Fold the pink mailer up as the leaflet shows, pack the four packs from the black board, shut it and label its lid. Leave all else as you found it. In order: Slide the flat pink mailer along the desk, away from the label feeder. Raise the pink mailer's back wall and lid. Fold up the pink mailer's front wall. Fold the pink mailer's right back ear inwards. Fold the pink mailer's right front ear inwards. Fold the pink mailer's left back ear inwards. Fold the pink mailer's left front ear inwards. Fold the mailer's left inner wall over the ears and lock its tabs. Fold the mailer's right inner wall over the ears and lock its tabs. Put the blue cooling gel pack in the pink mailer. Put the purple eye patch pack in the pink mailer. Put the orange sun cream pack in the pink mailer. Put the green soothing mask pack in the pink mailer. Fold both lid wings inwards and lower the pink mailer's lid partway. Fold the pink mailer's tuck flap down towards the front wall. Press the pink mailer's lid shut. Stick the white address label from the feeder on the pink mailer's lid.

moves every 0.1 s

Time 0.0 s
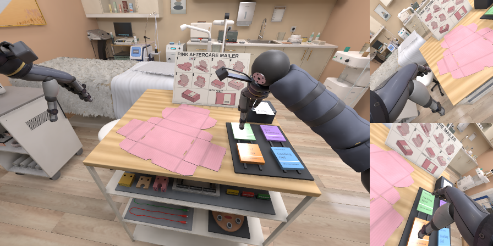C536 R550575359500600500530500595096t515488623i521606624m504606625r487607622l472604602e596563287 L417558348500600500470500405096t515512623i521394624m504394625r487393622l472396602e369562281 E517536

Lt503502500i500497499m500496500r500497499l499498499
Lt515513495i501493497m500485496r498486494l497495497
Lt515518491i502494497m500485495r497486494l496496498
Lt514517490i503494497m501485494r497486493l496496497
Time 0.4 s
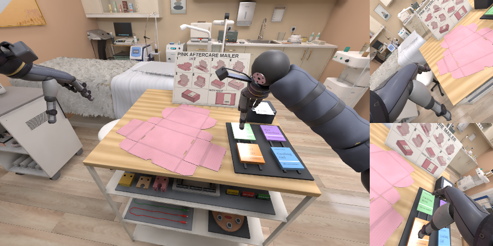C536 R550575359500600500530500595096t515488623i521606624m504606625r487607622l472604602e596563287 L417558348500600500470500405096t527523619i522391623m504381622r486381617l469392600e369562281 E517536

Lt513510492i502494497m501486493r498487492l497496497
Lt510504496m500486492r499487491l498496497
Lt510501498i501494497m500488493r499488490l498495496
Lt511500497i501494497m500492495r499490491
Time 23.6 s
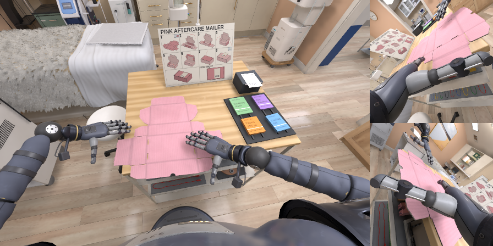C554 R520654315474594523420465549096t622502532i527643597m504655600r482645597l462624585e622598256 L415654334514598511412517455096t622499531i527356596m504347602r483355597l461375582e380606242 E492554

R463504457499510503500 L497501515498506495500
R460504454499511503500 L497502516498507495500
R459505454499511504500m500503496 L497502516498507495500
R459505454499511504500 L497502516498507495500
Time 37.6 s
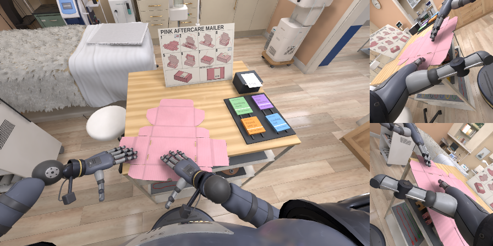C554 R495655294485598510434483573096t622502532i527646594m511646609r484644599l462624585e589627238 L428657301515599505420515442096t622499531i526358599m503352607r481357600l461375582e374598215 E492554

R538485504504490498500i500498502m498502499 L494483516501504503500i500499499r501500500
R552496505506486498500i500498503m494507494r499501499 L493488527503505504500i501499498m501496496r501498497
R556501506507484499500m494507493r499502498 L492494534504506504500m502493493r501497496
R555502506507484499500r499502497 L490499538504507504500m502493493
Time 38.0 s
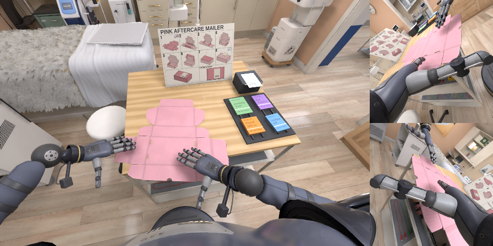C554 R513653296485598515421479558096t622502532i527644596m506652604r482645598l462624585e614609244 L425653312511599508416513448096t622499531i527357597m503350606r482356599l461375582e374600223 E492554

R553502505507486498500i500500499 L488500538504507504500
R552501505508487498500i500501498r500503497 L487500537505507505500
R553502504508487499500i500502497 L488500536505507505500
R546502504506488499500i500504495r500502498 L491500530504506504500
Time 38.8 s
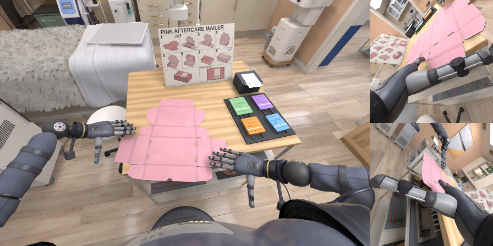C554 R549654299482594528407474526096t622502532i527646594m505653602r482645598l462624585e635565252 L418654336504599517407509464096t622499531i527357597m504347602r482355598l461375582e380606245 E492554

R520505501502495499500 L497504510501502501500
R519514502502495499500i500499501 L498511507501501501500
R515521502502496499500i500498502 L499516504
R507521502 L500516501
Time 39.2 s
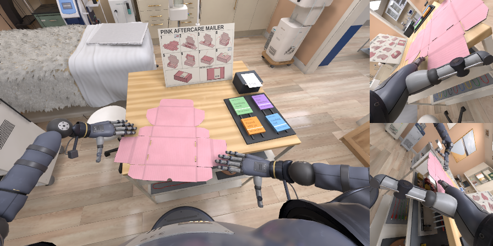C554 R556659300481594529405475519096t622502532i527644596m505653602r482647596l462624585e635564252 L417658339503598518407509465096t622499531i527357597m504347602r482355598l461375582e382608247 E492554

R500516504500499500500 L501511496
R497508510500497500500 L501507490500497501500m501501501
R496502517500495500500 L500505485499495501500i501502503m503501501
R496501521500495500500m499498502 L500504482499495501500i502504506m505502502
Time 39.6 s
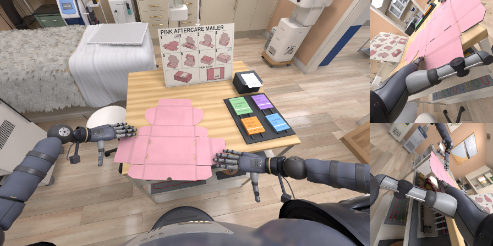C554 R555663305479593528404474514096t622502532i527643597m505655600r482647595l462624585e634569255 L418660335503598519409510461096t622499531i526354594m504344599r482355598l461375582e382608243 E492554

R495501522500495499500m499496504r500501499 L499503481499495502500i503504506m506503504
R496500522500494499500m499495505 L499503480499494502500i504507508m505506506
R497500523500493499500i498500500m500494506e495512511 L498504479499493502500i507504504m504507507
R498501523499492499500i496501499m502495506 L496505479499493502500i509498497m502506506
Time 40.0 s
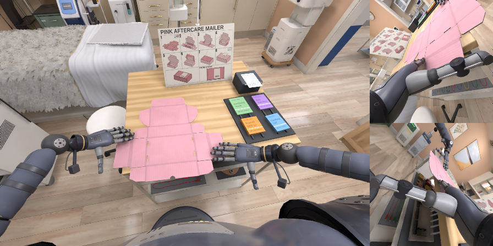C554 R553663314476593527404474505096t622502532i528643597m503653602r482648595l462624585e632573260 L417659329502598520413511452096t622499531i526357598m506346601r482355598l461375582e379606234 E492554

R498501523499492499500i495501499m503495506r500499500 L495505480498494502500i509497495m500506507
R499501516i495500500m505496506 L497505486498496502500i508497495m497506508
R499502506500499498500i497499502m506497504r500498502 Li504497495m496506508
R500503500500500498500i500498503m505498502 Li500496494m496509509
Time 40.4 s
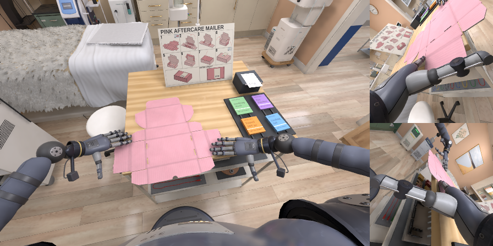C554 R553662320474593525404474498096t622502532i523645596m506653603r482646596l462624585e630577264 L416660324501598520417511446096t622499531i531354594m504345601r482355598l461375582e377604228 E492554

Ri504496505m503500499 Li497496494m496503503
R499501499499501498500i507497503m501504494r500499501 L500503499i494496494m497497496
R497490498496506499500i510499500m499504494 L498496500i495497496m500495494
R493479495492513501500i511500498m497502497 L497486502498501501500i499500500m504496494
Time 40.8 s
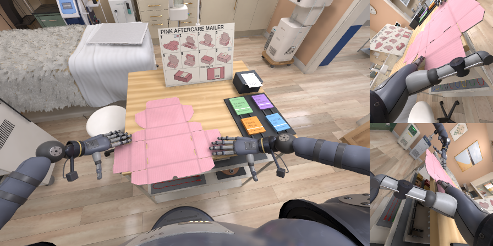C554 R552659319475594522404473505096t622502532i532643597m506656598r482645597l462624585e631575263 L416658323500598519416510446096t622499531i525351590m501343598r482355598l461375582e376604227 E492554

R479479484492516503500i504500499m497498502 L497481506498503499500i502502503m506496494
R466488473494516504500i496500500m499497504 L496485509497505496500i502504505m503499498
R469495476497512504500i493500501 L497492508497504496500i501503504m500500499
R479498485498507503500i494500501 L498497506498503497500i500503503m498500500
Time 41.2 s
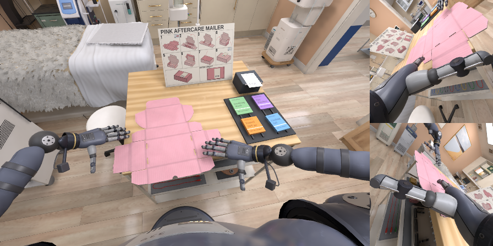C554 R541655311474595520409469527096t622502532i529644596m504654601r482645597l462624585e632571263 L415653326505599515414512451096t622499531i527355595m505345600r482355598l461375582e376602233 E492554

R485500490499504502500 L498500504499502498500i500502502
R487500491500503502500e496494517 L499500504
R488500490499503501500e495493519 L499500503500501499500m500499499
R488500490499503501500e495496516 L499500503499502498500
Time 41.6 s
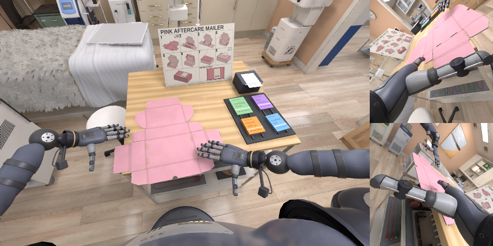C554 R535655307473594520411467532096t622502532i527644597m504653602r482645597l462624585e630570270 L414653328508599514413514453096t622499531i527357597m504344599r482355598l461375582e376603235 E492554

R488502489499503501500e496502510 L498500503499502498500
R488502490499503501500 L498500503500502499500m500501500
R477503481499506502500 L498501506499503497500m500501501
R462503470499510503500 L496502510498505495500m500502502
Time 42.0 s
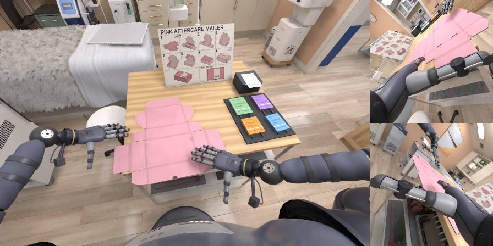C554 R526656300472593522415465539096t622502532i527644597m504653602r482645597l462624585e627572275 L413654330512598512411516456096t622499531i527357597m504345599r482355598l461375582e377604238 E492554

R452504463498513504500 L494503513497506494500m500502502
R450504461497514504500e464553523 L494503514497506494500
R450503461498513505500 L495503514497506493500
R451503462498513505500 L495503514497507493500
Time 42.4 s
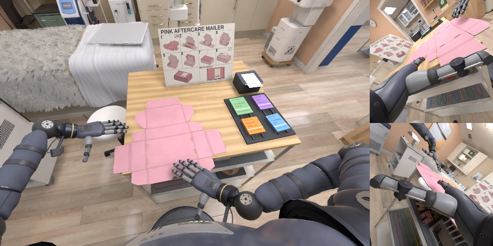C554 R505658284470592524426462556096t622502532i527644597m504653602r482645597l462624585e613594283 L412655335523597506410524464096t622499531i527357597m504347602r482355598l461375582e382606248 E492554

R452504462498514504500e446565491 L496505515497506494500
R453504462497514503500e442561482 L496508517497505495500
R471506472494513499500 L498511516498504496500
R496509486491510493500 L500512514
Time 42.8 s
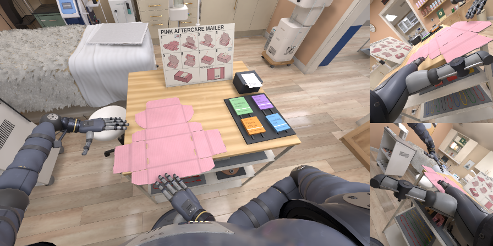C554 R490660271474594522440466572096t622502532i527644597m505653602r482645597l462624585e592618278 L411659342531595501409530470096t622499531i527357597m504347602r482355598l461375582e388606262 E492554

R509511496492506493500 L501512512500501500500
R508512499495503496500 L502512512
R504509500 L501509508
Rm499499502 L500504503
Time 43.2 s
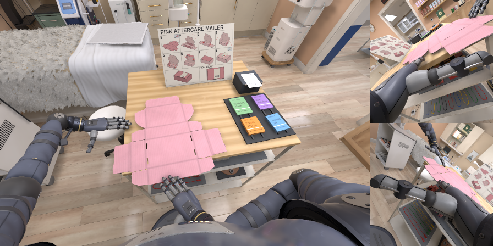C554 R492664270480596517441474576096t622502532i527644597m505655600r483645596l462624585e591620275 L411663346531595500409529470096t622499531i527357597m504347602r482355598l461375582e392606269 E492554

Rm498497504r499499502
Rm497496505r499497504
Rm497495506r499496505
Rm497495505
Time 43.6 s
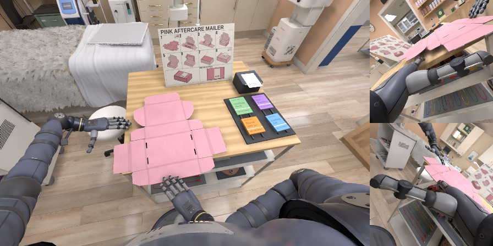C554 R492664270480596518441473576096t622502532i527644597m503652604r482643599l462624585e591620275 L411663346530595501409529470096t622499531i527357597m504347602r482355598l461375582e392606269 E492554

Rm498497503r500498502
Rm499501498r501500499
Rm501502496r502503495 L500500500
Rm502503495r502504494
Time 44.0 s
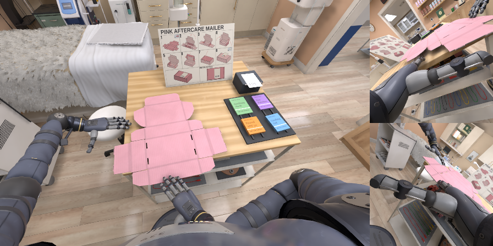C554 R492664270480596518441473576096t622502532i527644597m504654601r483645597l462624585e591619276 L411663346530595501409529470096t622499531i527357597m504347602r482355598l461375582e392606269 E492554

Rm503503497r502504495
Rm502500501r501502499
Rm501496506r500498504
R499502500m499495507r499497504
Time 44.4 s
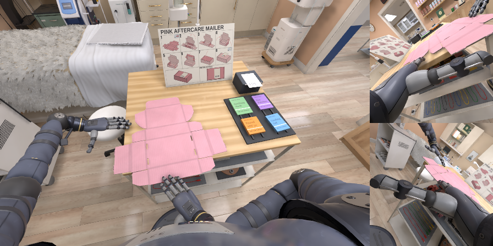C554 R492664270479596518441473576096t622502532i527644597m506655600r484647595l462624585e591619275 L411663346530595501409529470096t622499531i527357597m504347602r482355598l461375582e392606269 E492554

R499504500m498494507r498496504
R500504500m497492508r497497503
R500502500m497495505r498498502
Rm498496504r500501500
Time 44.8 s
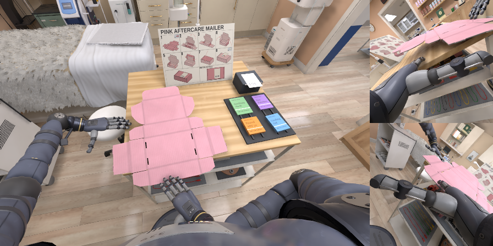C554 R492665270480596518441473576096t622502532i527644597m503651605r481644599l462624585e591620275 L411663346530595501409529470096t622499531i527357597m504347602r482355598l461375582e392606269 E492554

Rm499499501r501501499
Rm500501498
Rm502503496r500502497 L513500503499500499500
Rm503503496r500504494 L533499507497500498500
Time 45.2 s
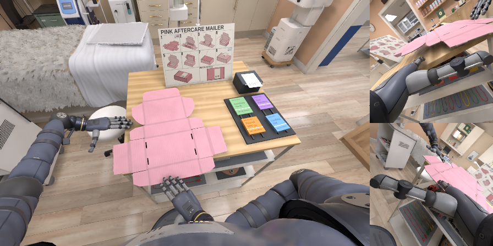C554 R492665270480596518441473576096t622502532i527644597m504653602r482644599l462624585e591620275 L413663347531595500409530470096t622499531i527357597m504347602r482355598l461375582e393606270 E492554

L546499508496500497500
Rm500500501r500504494 L547498508497499495500
Rm499499502r500504494 L544498506497499493500
Rr499504494 L540498505498499492500
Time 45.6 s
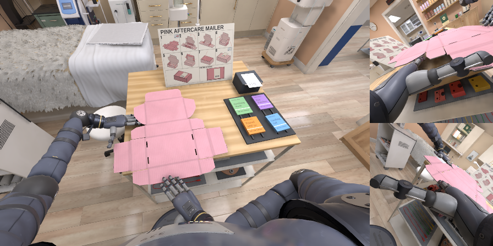C554 R492665270480596518441474576096t622502532i527644597m505655600r483647596l462624585e591620275 L435662350539592495412535467096t622499531i527357597m504347602r482355598l461375582e399611271 E492554

R499494500m499497503r499504494 L530498504499499493500
R500485500m498496504r499503495e499498505 L515499502500499496500
R500479509498503499500r499502498e497498508 L505500500500499497500
R500478521495509497500m500501499r500501499e493499510 L502501499
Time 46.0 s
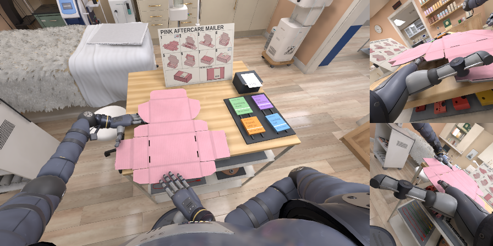C554 R492659273481597516444476579096t622502532i527644597m503651604r482649593l462624585e590619277 L441661350544589495415540466096t622499531i527357597m504347602r482355598l461375582e403613272 E492554

R499482532494511496500r500499500e491498513 L502501499500500497500
R498488539495510496500r500498503e491495516 L502501500i499500501
R497500538496507497500r500497504e494494515 L503501500501499498500i499501501
R496512531e498494511 L503500500501499498500i499501501
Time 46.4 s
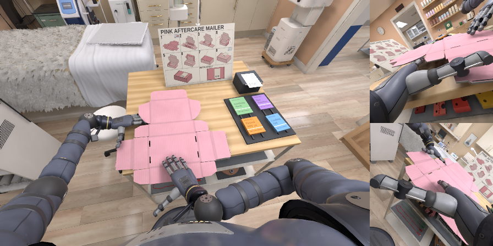C554 R492656287488599511453485587096t622502532i527644597m504653602r482646596l462624585e588617283 L443662350547588496417543466096t622499531i526358598m504347602r482355598l461375582e404613271 E492554

R497520519r500499501e501497504 L502500499500500497500
R499524508e501500498 L502500499500500497500i501498497
R501522500m501496505r500500499e501502496 Li503496495
Rm501492510r500498503 Li507494492
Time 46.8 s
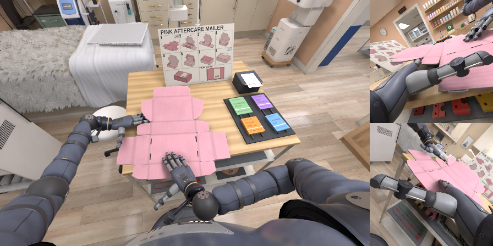C554 R490662292486598515454480586096t622502532i527645594m504659595r482650591l462624585e588617284 L443662350550587496418545465096t622499531i524359599m504347602r482355598l461375582e405614272 E492554

R501511500i500496504r500494508 L501500501i509494492
Ri500494506m501489513r500490512 Li510495493
Ri500493508m501489513r500491511 Li509498497
R502511499i500492508m501489512r500490512 Li507500500
